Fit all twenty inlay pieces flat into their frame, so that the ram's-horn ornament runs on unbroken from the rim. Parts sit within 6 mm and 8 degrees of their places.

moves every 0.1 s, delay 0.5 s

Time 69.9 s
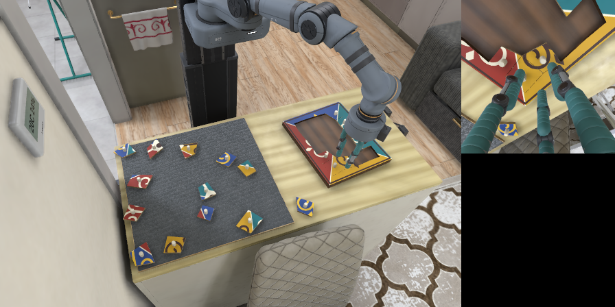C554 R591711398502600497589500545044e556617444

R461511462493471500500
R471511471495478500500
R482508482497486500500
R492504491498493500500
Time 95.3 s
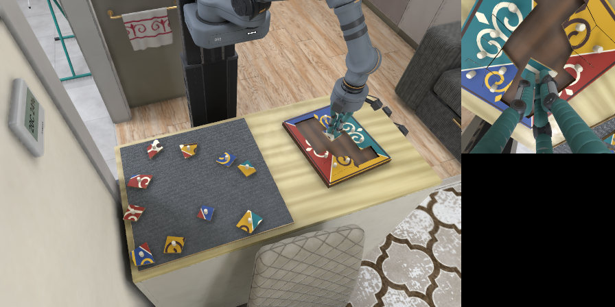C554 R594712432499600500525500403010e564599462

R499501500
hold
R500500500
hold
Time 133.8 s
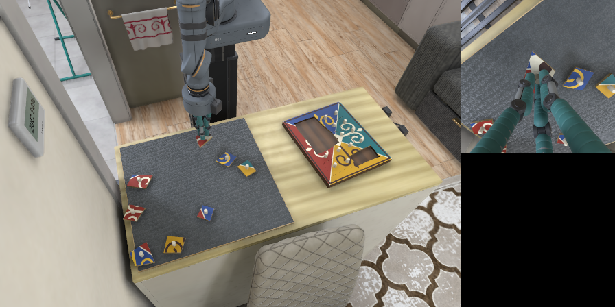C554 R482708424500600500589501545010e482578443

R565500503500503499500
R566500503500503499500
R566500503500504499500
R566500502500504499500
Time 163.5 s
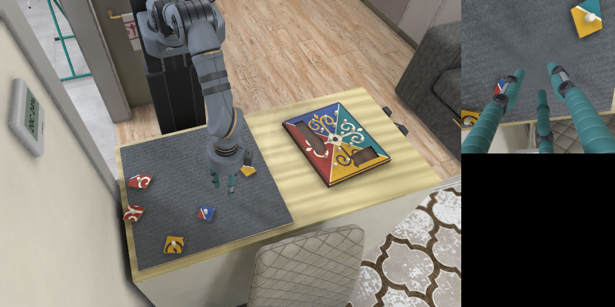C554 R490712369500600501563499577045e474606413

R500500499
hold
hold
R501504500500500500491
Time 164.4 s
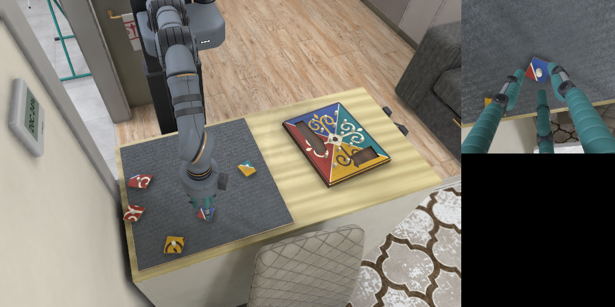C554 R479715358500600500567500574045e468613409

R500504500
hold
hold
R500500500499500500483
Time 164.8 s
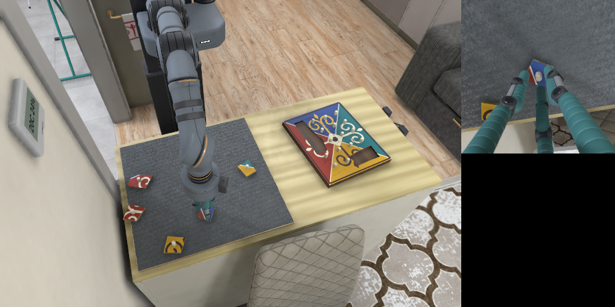C554 R479720358500600500567500574020e468617408

hold
hold
hold
hold
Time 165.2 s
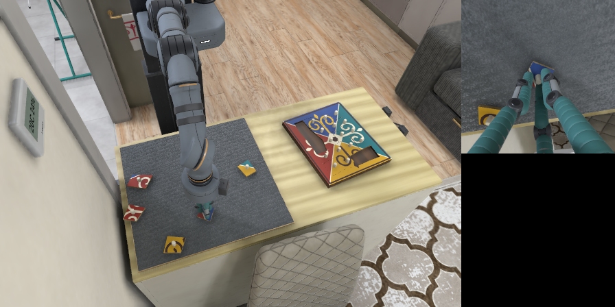C554 R479722358500600500567500574017e468617408

hold
hold
hold
R500497500
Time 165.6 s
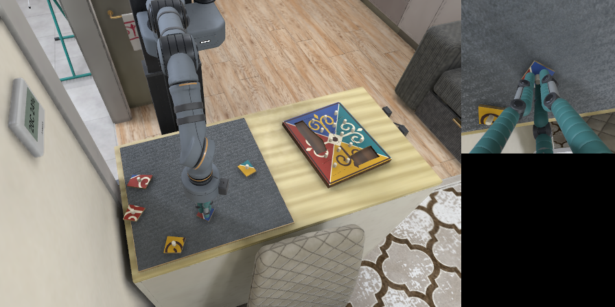C554 R479722358500600499567501574011e468617408

R500494500
R501487501
R503481503
R510477510501497501500
R519478520501495501500
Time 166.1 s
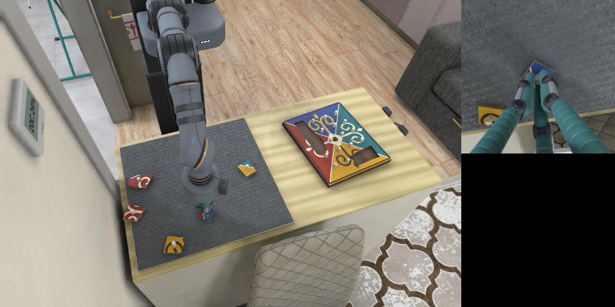C554 R479721358500600499567501574010e468616408

R531482532500492500500
R540488541500489500500
R547493547501487501500
R548498549501486501500
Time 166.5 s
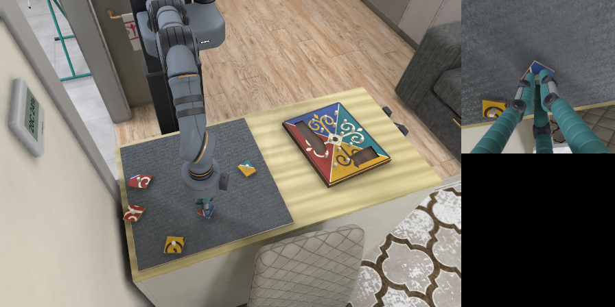C554 R481714360500600499566501575010e469610410

R549500549501486500500
R548500550501486500500
R548500550501486500500
R549500550501487500500
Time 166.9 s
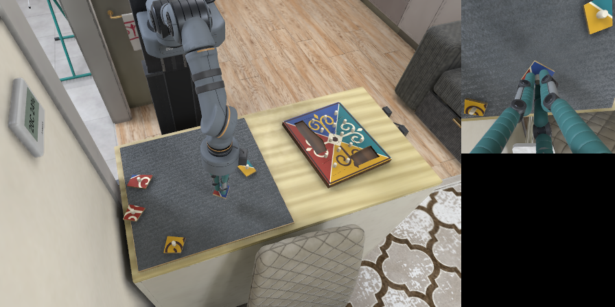C554 R497708376500600499553501585010e480597419

R550500550501487500500
R549500550501486500500
R548500550501486500500
R548501549500486499500
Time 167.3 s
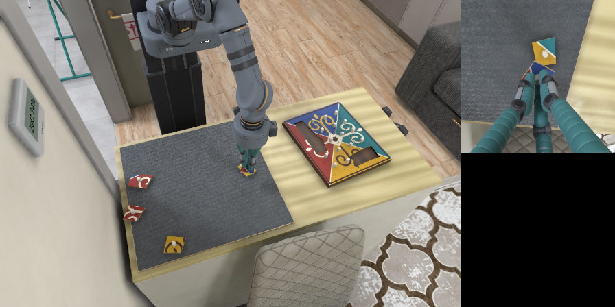C554 R517708397499600499535501594010e494592431

R549504549500486499500
R547507548500487500500
R542512543501488500500
R535515535501490499500
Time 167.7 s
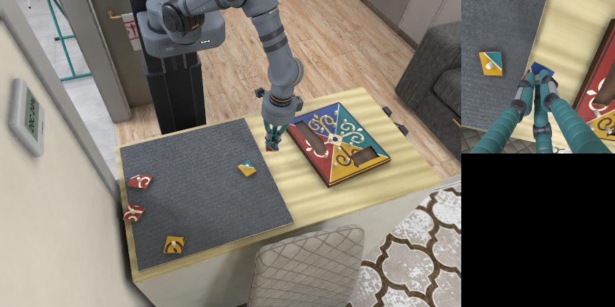C554 R541708422499600500512501599010e509591445

R523515523500494499500
R513513513500496499500
R505509505
R502505501
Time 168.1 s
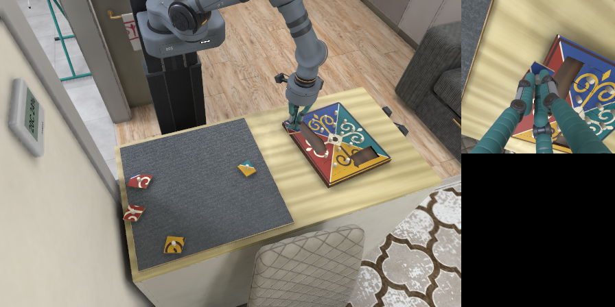C554 R558711439499600499495501600010e523595458

hold
hold
hold
R499501500
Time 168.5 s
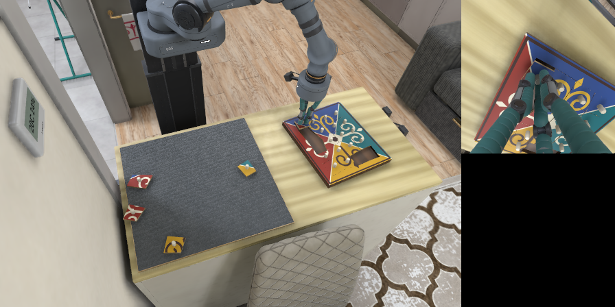C554 R565717446499600499488500599010e529599462

R499502500
R499504500
R500505500
R500505500
R500505500
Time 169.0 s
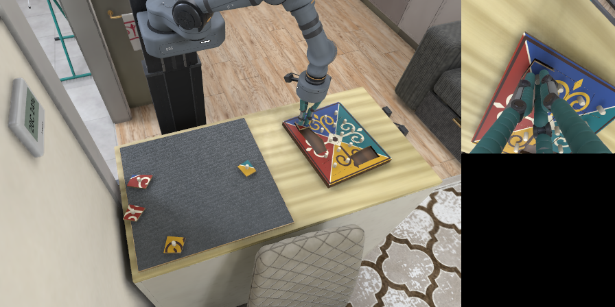C554 R565717446500600500488500599010e529600462

R499506500
hold
hold
R500501500500500500510
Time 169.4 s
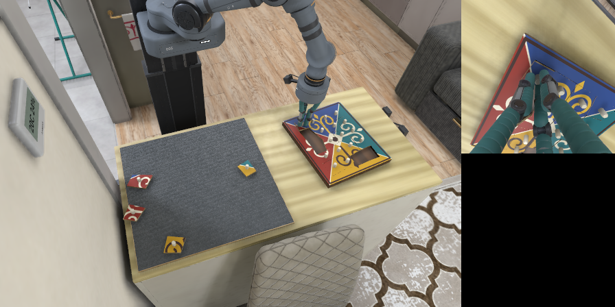C554 R565719447500600500488500599010e530601462

R500501500500500500508
hold
hold
R500499500500500500506
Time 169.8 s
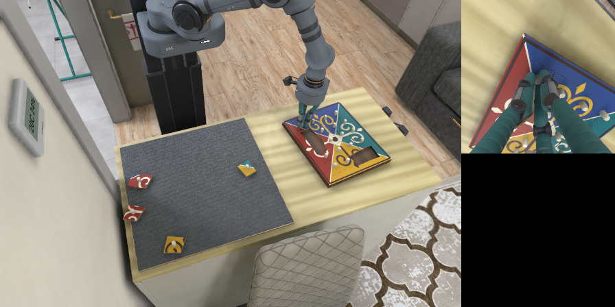C554 R565721447500600500488500599010e530602462

R500498500
R500497500500500500510
R499492500
R498486500500500500516
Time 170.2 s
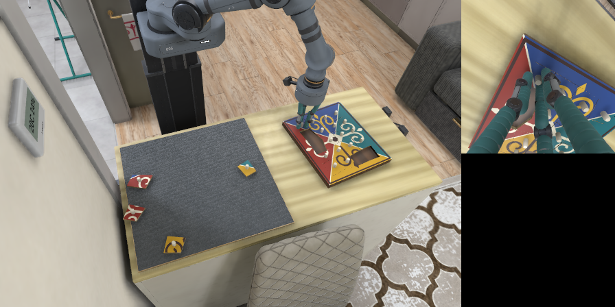C554 R565721447500600500488500599018e530602462

R491483497500501500500
R481482492
R468484486500502501500
R455487481500503501500
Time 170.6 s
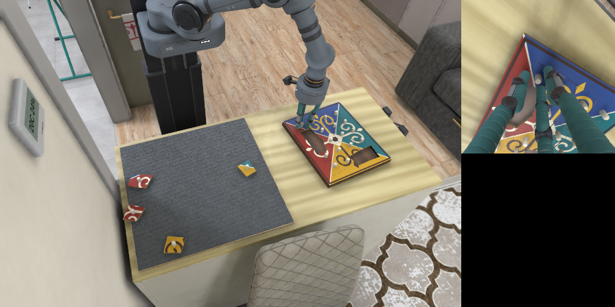C554 R565719447500600500488500599030e530601462

R446493477500504501500
R441497476500504501500
R440500476500504501500
R440500476500504501500
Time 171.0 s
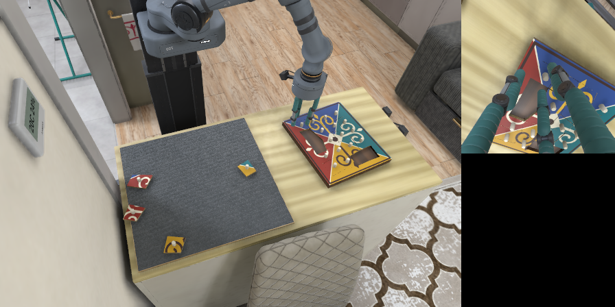C554 R557712443500600499490501599044e523593460

R439500475500504501500
R440500475500504501500
R440500475500504502500
R440500475500504502500
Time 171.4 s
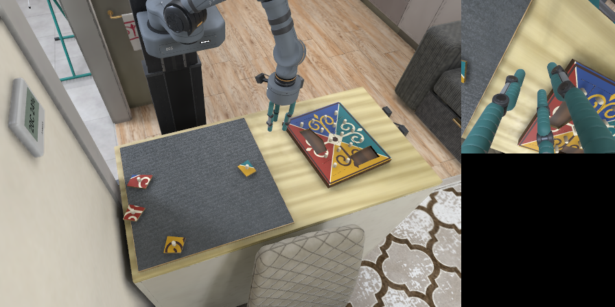C554 R533710433500600499495501600044e508586451

R441500475500504501500
R440500475500504501500
R440500475499504501500
R440500475499504501500
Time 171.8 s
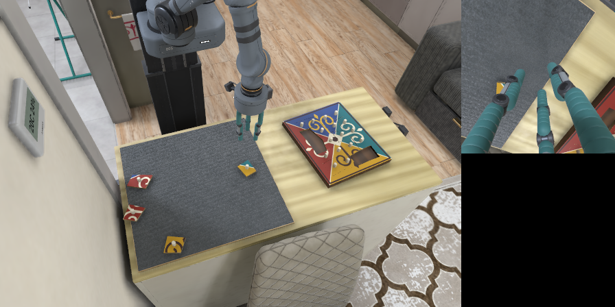C554 R507710422499600499501501600044e492582441

R439500476500504501500
R439500475500504501500
R440501475499505501500
R440503475499504502500
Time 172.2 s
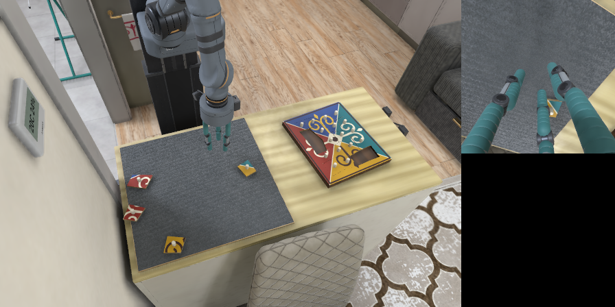C554 R481710412498600499507501600044e473581432

R440505475500504502500
R442506475499504501500
R448507478499504501500
R458507483499503501500
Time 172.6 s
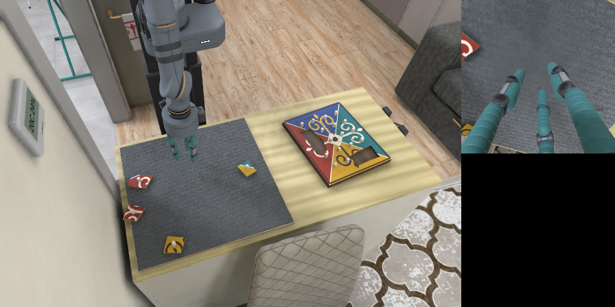C554 R455710401498600499513501599044e453583425

R473506488
R486503493499501501500
R495501497
hold
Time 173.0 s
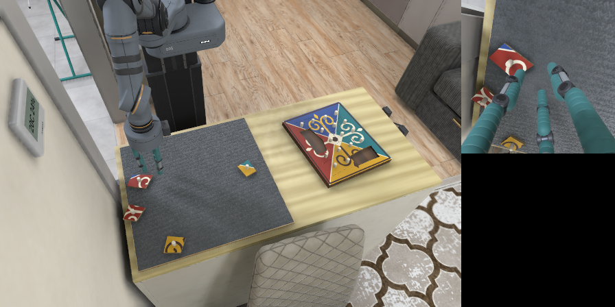C554 R431713391496600499519502598044e435587420

hold
R500501500500500500492
R500504500
R500508500500500500482
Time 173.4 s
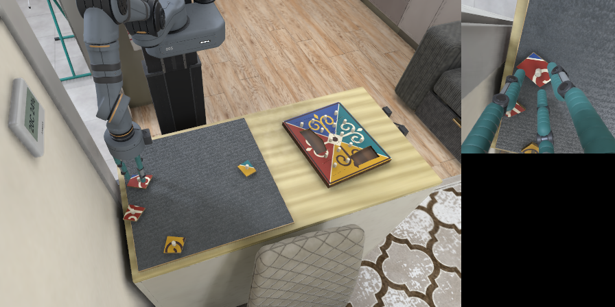C554 R423714388496600499521502598044e429590419

R500512499
R500514499500500500485
R500512500
R500508500
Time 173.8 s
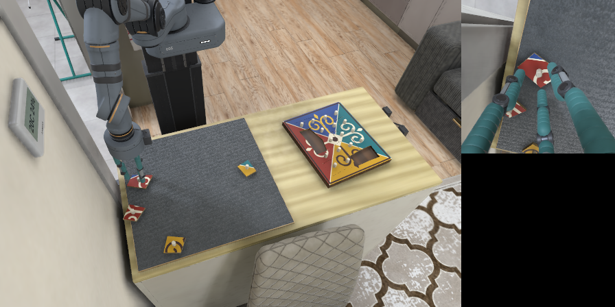C554 R423715388495600499521502598040e429591418

R501504500
hold
R500500500
R500500500500500500483
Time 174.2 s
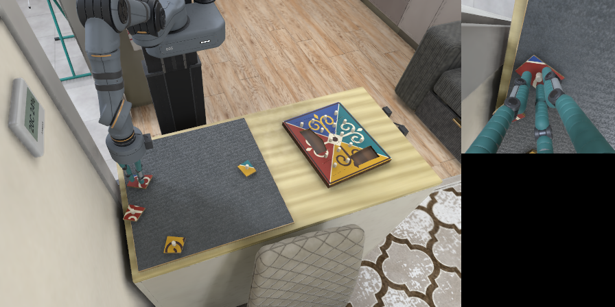C554 R423721387495600499521502598018e429595416

hold
hold
hold
hold
hold
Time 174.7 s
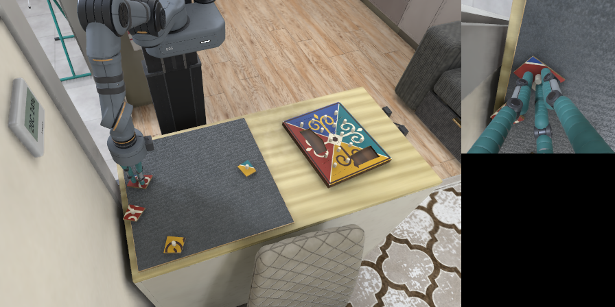C554 R423722387495600499521502598018e429595415

hold
hold
R500497500
R500494500
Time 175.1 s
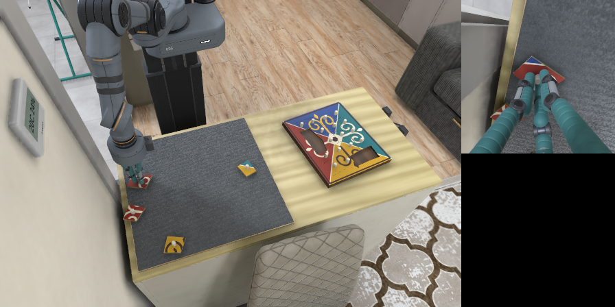C554 R423722387496600499521502598011e429595415

R501487501
R504481502
R514478504500503500500
R527478508500505499500
R543482513500508500500
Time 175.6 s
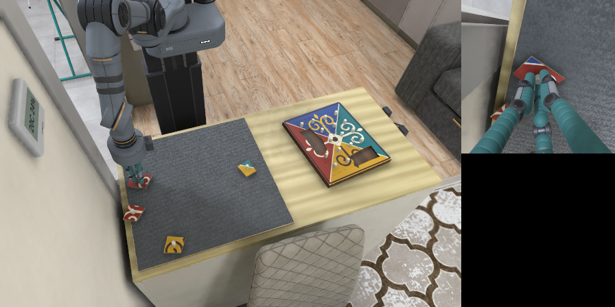C554 R423721387496600498521502598011e429594416

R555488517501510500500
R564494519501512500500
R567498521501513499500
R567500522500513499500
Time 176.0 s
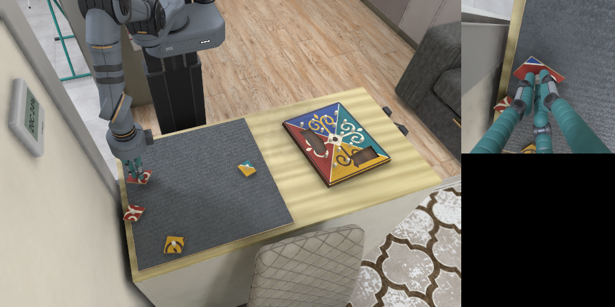C554 R427713389496600498524503597011e433587421

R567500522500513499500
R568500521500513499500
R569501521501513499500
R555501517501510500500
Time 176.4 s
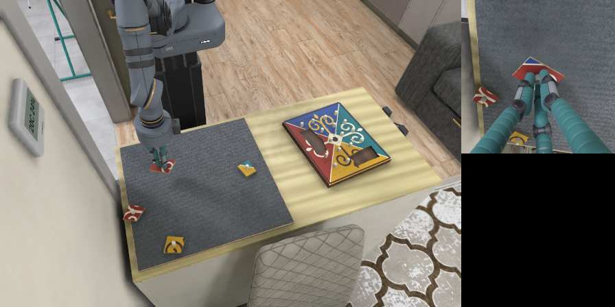C554 R451708396496600499539503592010e453582425

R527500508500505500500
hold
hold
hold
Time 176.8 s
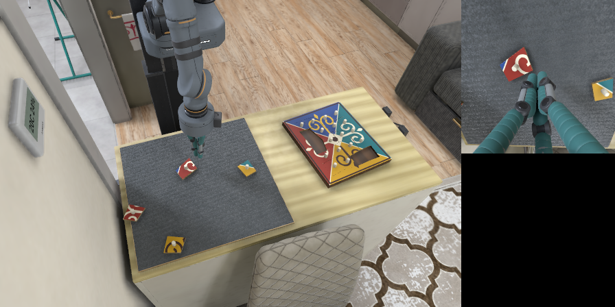C554 R480708405496600500556503583002e475582431

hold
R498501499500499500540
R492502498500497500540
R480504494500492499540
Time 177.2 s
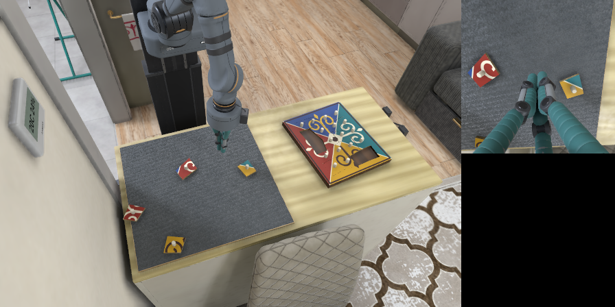C554 R491708409496600500561503579002e480582433

R468504490500486499500
R456503487501482498500
R450503485501479498500
R454507486500480498500
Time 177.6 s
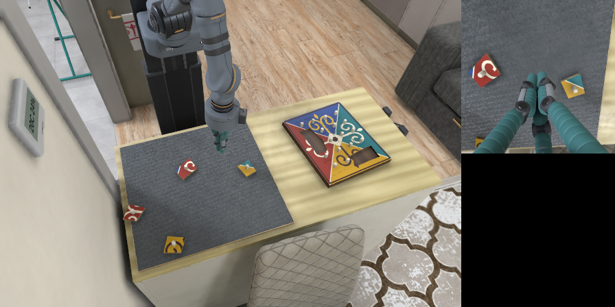C554 R490708408496600500560502580007e479583432

R463510488500483499500
R477510493500489500500
R489508496499494500500
R496504499
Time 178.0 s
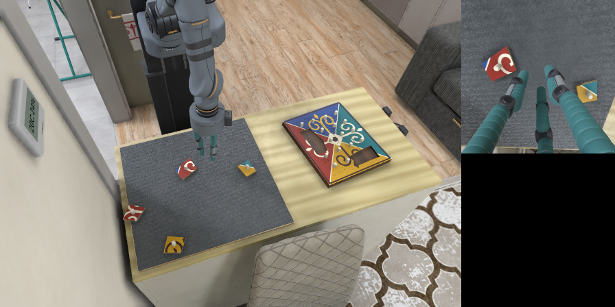C554 R475710404498600500542500591041e465583427

hold
hold
hold
R500504499500500500492
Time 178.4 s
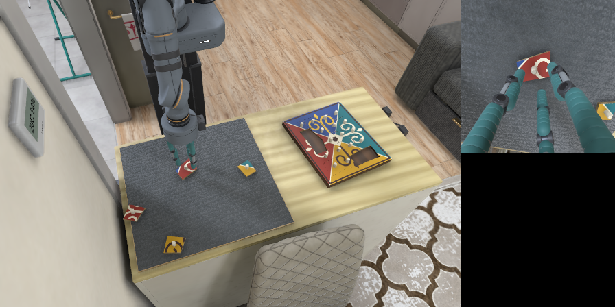C554 R461714400500600500522500598044e456586422

R500509499501500500482
R500513500
R500514500500501501478
R500512500
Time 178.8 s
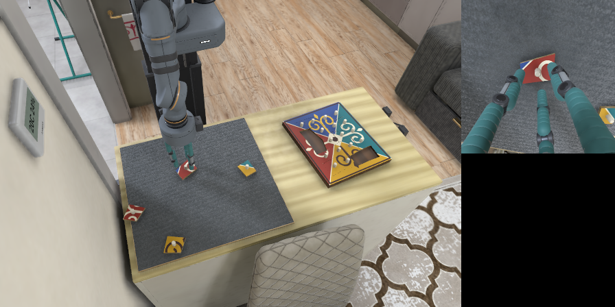C554 R461714400500600499521500598044e456586422

R501508500
hold
R500501500
hold
